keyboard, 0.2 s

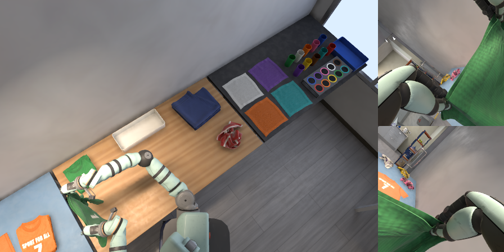R -525 1361 213, -38 92 -8, -90 -39 -20, 0, tips 13 35 105, 18 41 105, 3 38 106. L -396 1360 41, -39 92 -7, 91 39 16, 0, tips 11 -36 105, 18 -41 105, 4 -41 104. Base. Camera 2662, 5 92 39, 100 -5 0

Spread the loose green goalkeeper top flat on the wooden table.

R> a1 f3 s1 L> d1 f3 s1
